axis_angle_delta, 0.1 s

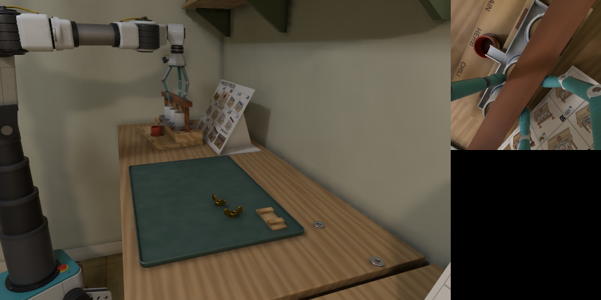R 701 -112 193, -3 1 -100, 92 -38 -3, 52, tips 0 -39 201, 25 14 201, -27 14 201. Base. Camera -258 -1252 426, 71 62 -32, 66 -75 1

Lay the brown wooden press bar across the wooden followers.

position: 0.0 0.0 -0.1; rotation: 0.26 0.91 0.31 0.1; gripper: 15.4; thumb: 0.0 -5.2 -0.1; index: 5.4 3.1 -0.1; middle: -4.9 3.0 0.0
base: 0.0 0.0 0.0
